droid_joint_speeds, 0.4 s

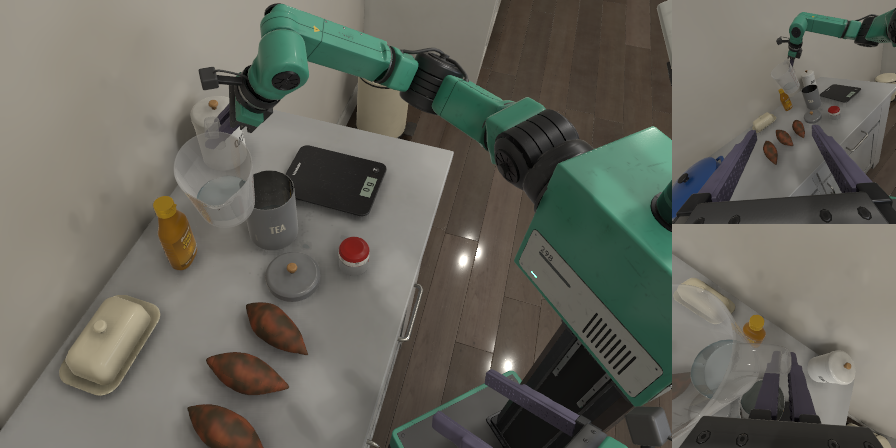R joints -12 75 43 94 -125 85 2, 456 -546 288, 49 -41 -77, -32 -91 27, 10. L joints 12 42 10 133 -80 75 -44, 349 52 371, 31 -89 -33, -93 -22 -29, 80. Torso joints 865. Camera 559 168 920, -27 -56 -79, -90 43 0

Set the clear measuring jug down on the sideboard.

[0.16, 0.12, -0.80, 0.11, -0.05, -0.30, 1.23, 1.00, 0.00, 0.00, 0.00, 0.00, 0.00, 0.00, 0.00, 0.00, 0.000]
